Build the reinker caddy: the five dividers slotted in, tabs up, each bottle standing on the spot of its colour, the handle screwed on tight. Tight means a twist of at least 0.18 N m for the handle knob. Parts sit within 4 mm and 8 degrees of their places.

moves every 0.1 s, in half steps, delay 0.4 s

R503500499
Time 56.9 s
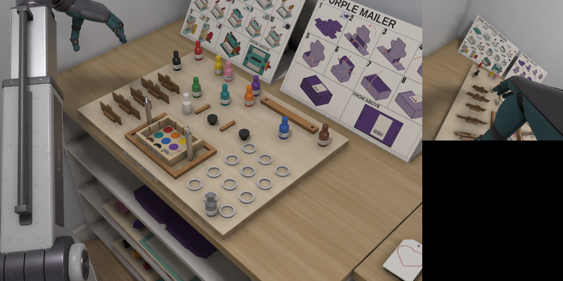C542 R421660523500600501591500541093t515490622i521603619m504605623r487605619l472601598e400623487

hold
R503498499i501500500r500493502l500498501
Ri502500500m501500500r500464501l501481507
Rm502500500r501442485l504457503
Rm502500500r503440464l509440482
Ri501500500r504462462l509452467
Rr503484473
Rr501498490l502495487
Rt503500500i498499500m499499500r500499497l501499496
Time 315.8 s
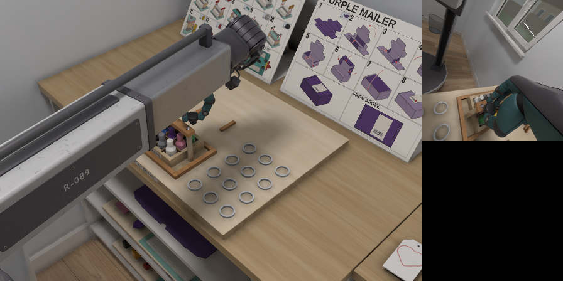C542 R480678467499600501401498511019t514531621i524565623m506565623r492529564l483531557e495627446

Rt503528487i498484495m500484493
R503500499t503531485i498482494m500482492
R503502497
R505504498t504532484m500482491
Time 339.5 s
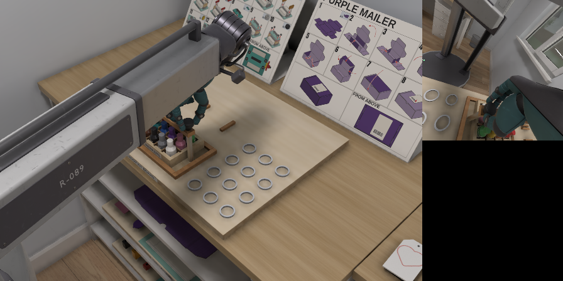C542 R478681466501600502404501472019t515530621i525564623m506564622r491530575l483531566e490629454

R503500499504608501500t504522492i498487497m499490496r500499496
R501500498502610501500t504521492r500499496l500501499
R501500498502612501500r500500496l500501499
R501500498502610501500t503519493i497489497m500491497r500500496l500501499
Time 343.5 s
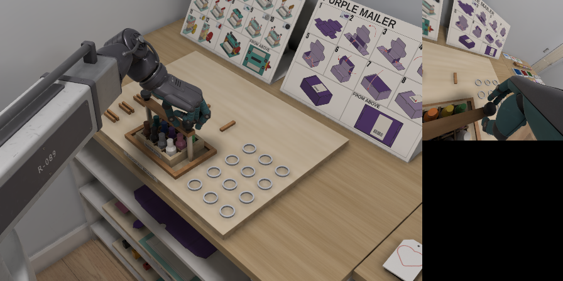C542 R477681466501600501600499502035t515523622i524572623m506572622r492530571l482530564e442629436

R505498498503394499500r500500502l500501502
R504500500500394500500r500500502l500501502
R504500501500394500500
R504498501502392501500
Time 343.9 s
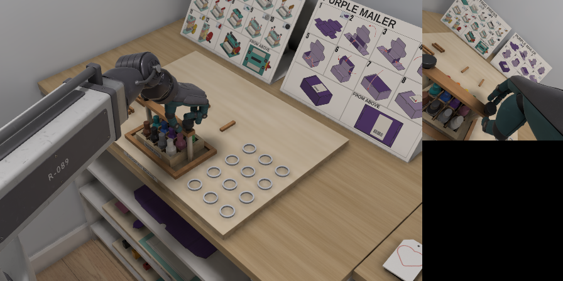C542 R477681465501600501570498571034t515523622i524572623m506572622r491531575l482531567e450629420

R504498500501390503500l501500501
R504498500499390502500
R502498501497390501500
R502498501497390501500l500500501
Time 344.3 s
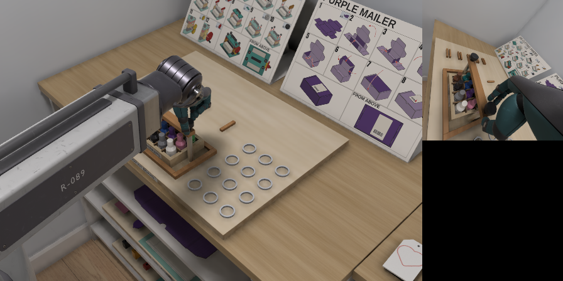C542 R477681465502600501501499600034t515523622i524572623m506572622r491531578l481532569e466629416

R502498501497392501500
R503498499498392499500
R503498499498394499500
R502498501497406501500r500500499
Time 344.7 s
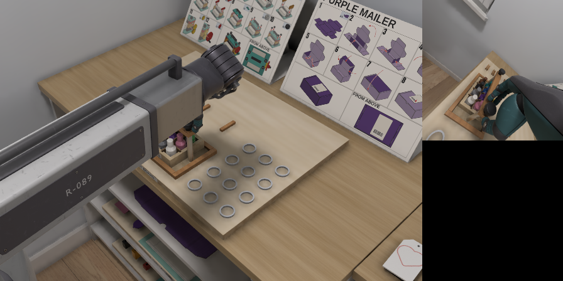C542 R477681465502600502429500571034t515523622i524572623m506572622r491531579l482532570e484629427

R502498501496426500500
R503498499496454500500
R503500499
hold
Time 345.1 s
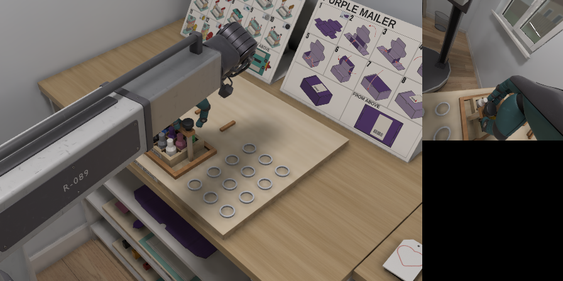C542 R477681465502600503400502501034t515523622i524572623m506572622r491531579l482532570e491629446

hold
Rt500501500i500498500
Rt500504500i500494500m500496500
hold
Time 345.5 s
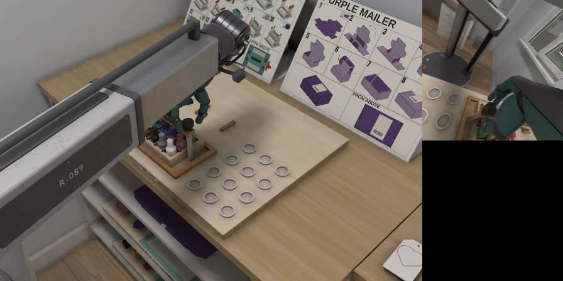C542 R478681465501600502406502465034t515523622i524572623m506572622r491532578l482532570e489629456

Rt500504500i500494500m500496500
Rt500503501i500496500m500496501
Rt500503501m500496501
Rt501500500m500501500
Rt501513495i498491498m500495497r500499498l501500499
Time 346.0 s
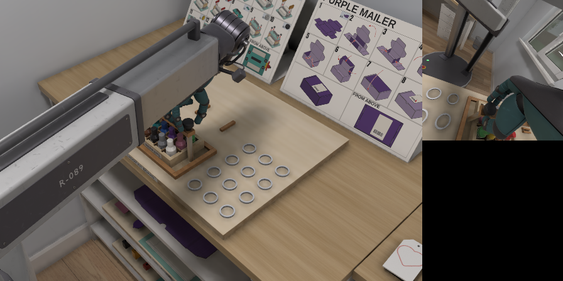C542 R478681466501600502406501465028t515526622i524567623m506569622r491532578l482532570e489629456

R503500499502502501500t503526489i497484496m500488494r500499496l501499496
R503500499502514501500l502499496
R503500499500532500500t503525490i498484496r500499496l502499496
R501500498500562500500t504526489i498483495r500499496l502500496
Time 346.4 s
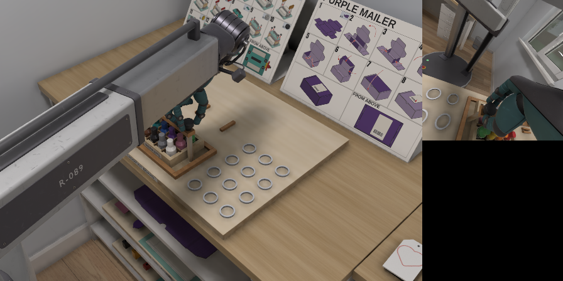C542 R477681465501600502406501465023t515527622i524565623m506566623r491532578l482532570e489629456

R503500499501590503500t504525490i497484496r500499496l501499496
R503500499503608503500i497485496r500499496l501499496
R503500499503612503500t505525489m499489496r500499496l500499496
R501500498502610501500r500499496
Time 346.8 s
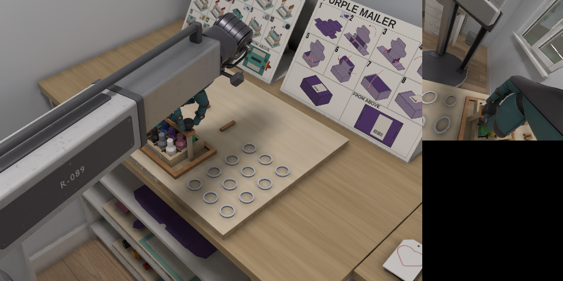C542 R478681466501600502402501481019t514529621i524563623m507564622r491530575l483531565e490629453

R503500499502610501500t506523490i497487496m499491496r500499496
R503500499504610501500t506522492i497488497m499492497r500500496l500501498
R503500497504612501500t505520492i497489497r500500496
R501500496502610501500m500493497r500500496
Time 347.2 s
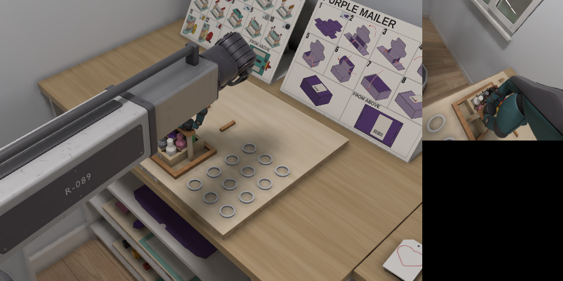C542 R477681466501600502416500554019t513529621i525563623m507564622r491529570l484530560e489630435

R501500496502610501500t505520493
R501500496502608501500t505522492i498486497m500491497r500500497
R501500496503604499500t506524490i498485496m499489496
R501500498501604498500
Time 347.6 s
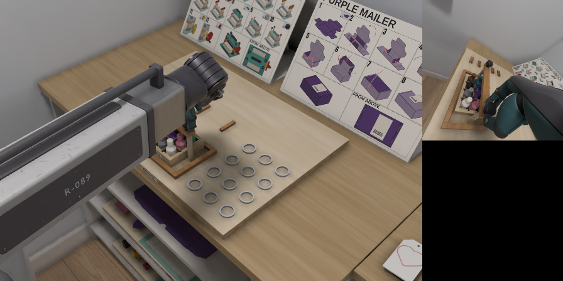C542 R477681466500600502480498598020t514529621i524563623m506564622r492529566l483531557e475630419

R501500498500604500500t505523491m499490496
R503498499500606500500i497484496m500490496
R503498499500608500500
R503500499500610500500
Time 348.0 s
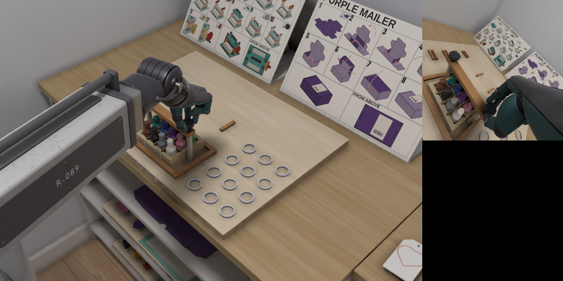C542 R477681465500600502555498584019t515530621i525564623m506565622r492528565l483531557e456630416

R503500499497610501500t504521492m500491497
R503498499497612501500i497486496m500492497
R503498499497610501500t504520492m500493497
R503500499499610502500
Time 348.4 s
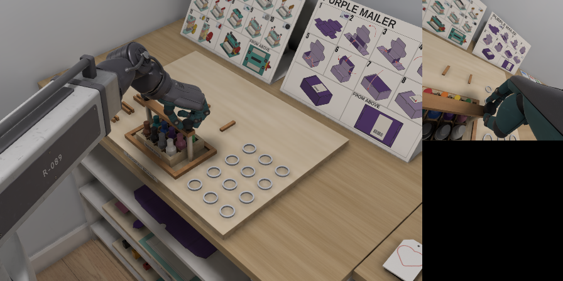C542 R477681465500600503598499521019t515530621i525564623m506564622r492528565l483531557e444630428

R503498499499610504500t504522491i497485496m500492497
R503498499499598504500t504526489i496483495m499490496
R504498500499578504500t504528488i496482495m499489496
R503498499497552503500
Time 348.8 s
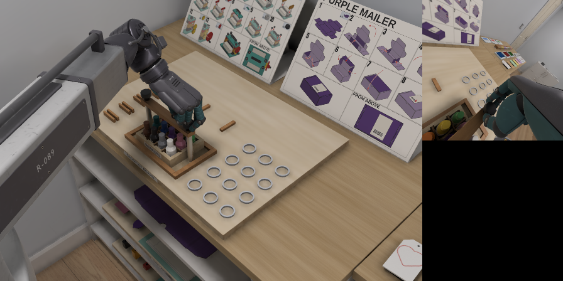C542 R477681465502600503584500445019t515529621i525564623m506564622r492528565l483531557e444630449

R503498499497522501500m500491496
Rt505525489i497484495
Rt504523491i498486496m501494497
Rt504520493i498488497m500495498
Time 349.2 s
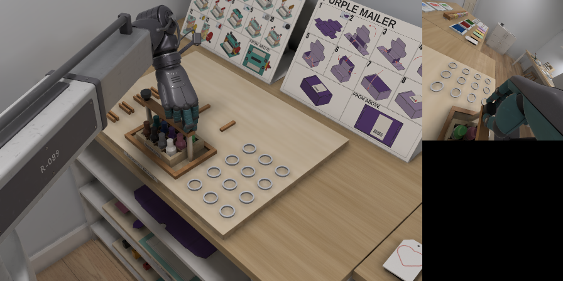C542 R478681465502600503533502406019t515529621i524564623m505563622r492528565l483531557e455629464

R503498499499498502500t501509497i499494499m500497499r500500499
R503498499500494500500t499500500i499500500m499500500r500500499l500500499
R503498499500480500500t499499500r499500500l500500499
R503500499500462500500i500501500m500501500r499500500l500500501
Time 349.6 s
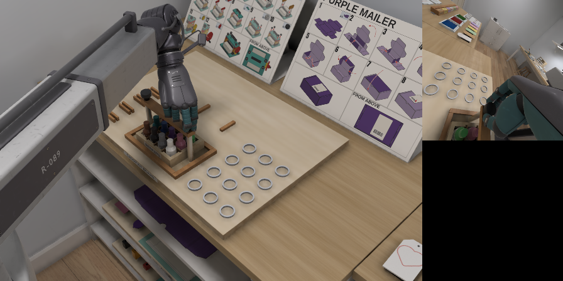C542 R477681465502600502528501404019t515529621i524564623m506564622r492528565l483531557e458630466

R501500498500436500500t500500499r501500500l500500501
R501500498501412498500t500499500i500501500m500502500r501500500
R501498498499396497500t500495500i500506500m500506500r500500502l500500502
R503498499499390497500i500510499m501507500r500500505l500500504
